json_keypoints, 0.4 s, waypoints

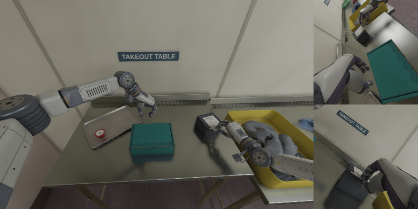R 554 -377 82, 69 18 -70, 68 18 71, 3, tips 15 39 124, 24 56 126, 7 58 126, -10 40 64, -21 39 58. L 595 33 172, 0 12 -99, -15 98 12, 30, tips 15 -24 124, 24 -69 126, 6 -69 125, -10 -40 66, -21 -39 60. Camera 134 -3 615, 77 -3 -63, -4 -100 0
{"right": {"points": [471.4, -399.0, 166.1, 546.1, -378.9, 73.6, 561.9, -374.7, 90.2], "thumb": [15.2, 39.0, 123.7], "index": [23.6, 56.5, 125.5], "middle": [6.6, 58.3, 125.9], "ring": [-9.7, 40.2, 64.3], "little": [-21.0, 39.1, 58.2]}, "left": {"points": [594.4, 18.8, 291.4, 591.1, 57.7, 175.2, 598.7, 8.6, 169.4], "thumb": [15.0, -24.1, 124.5], "index": [23.6, -68.8, 125.6], "middle": [5.9, -69.4, 124.8], "ring": [-9.9, -40.0, 66.4], "little": [-21.4, -39.1, 60.1]}}

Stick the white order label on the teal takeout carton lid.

{"right": {"points": [471.8, -398.8, 172.5, 547.0, -378.4, 80.7, 560.6, -374.8, 94.9], "thumb": [15.8, 47.1, 121.2], "index": [22.6, 50.5, 122.5], "middle": [6.0, 50.1, 122.4], "ring": [-9.6, 40.1, 59.5], "little": [-20.4, 39.1, 55.1]}, "left": {"points": [595.1, 18.9, 291.2, 591.7, 57.7, 175.0, 599.3, 8.7, 169.1], "thumb": [15.4, -24.1, 124.0], "index": [23.8, -68.8, 125.8], "middle": [5.8, -69.6, 124.9], "ring": [-9.9, -39.8, 66.6], "little": [-21.1, -39.1, 60.2]}}
